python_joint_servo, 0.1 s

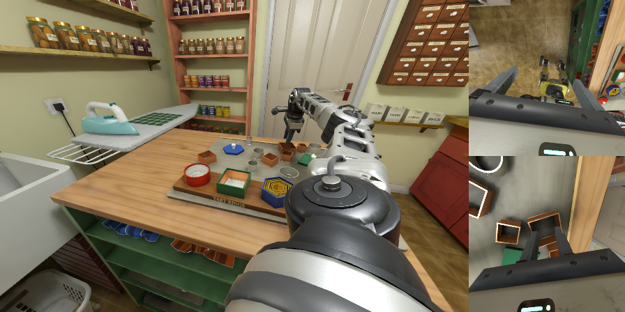R joints 72 96 -63 43 -96 83 -83, 223 -803 87, 14 -20 -97, 48 -84 24, 32. L joints 167 11 -147 59 -17 115 -156, 366 169 456, 0 0 -100, 0 -100 0, 110. Torso joints 463. Base. Head -59 30. Camera 86 -78 387, 44 -75 -49, -86 -51 0
right.servo_j([1.251, 1.678, -1.100, 0.745, -1.671, 1.451, -1.447])
right.gripper.move(0.032)
left.servo_j([2.916, 0.185, -2.559, 1.021, -0.305, 2.007, -2.724])
left.gripper.move(0.110)
torso.move(0.463)
base.move(0.000, 0.000, 0.000)
head.move(-1.034, 0.517)

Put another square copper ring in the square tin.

right.servo_j([1.250, 1.644, -1.067, 0.657, -1.718, 1.438, -1.512])
left.servo_j([2.918, 0.187, -2.559, 1.023, -0.306, 2.007, -2.725])
head.move(-1.033, 0.517)
